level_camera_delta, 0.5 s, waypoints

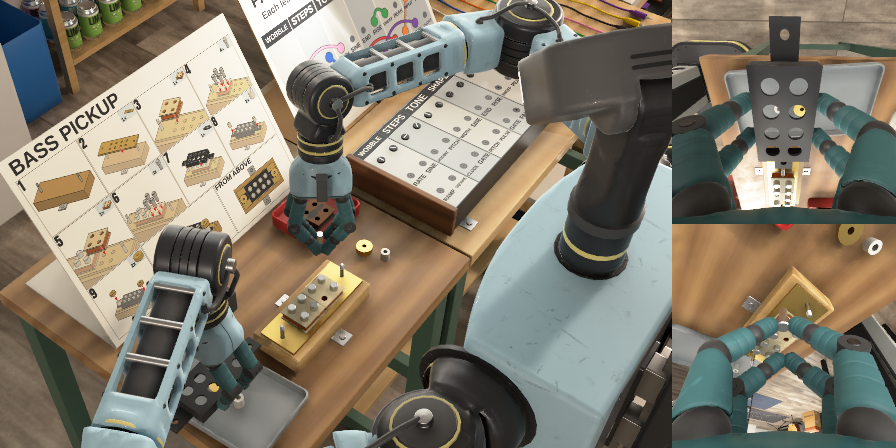R -9 905 812, 1 97 -25, 100 1 6, 7, tips 18 -12 130, 19 11 130, -19 6 129, -19 -6 129. L -138 916 594, 0 100 0, -81 0 59, 48, tips 19 32 130, 19 -32 131, -19 -32 131, -19 32 131. Base. Camera 1016, 1 73 68, 100 -1 0

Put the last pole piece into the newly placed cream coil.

R508521430499490499493t500508497i500489496m500493496r500507497 L500500500500500500485t500488498i500519496m500520496r500481495 B500500500
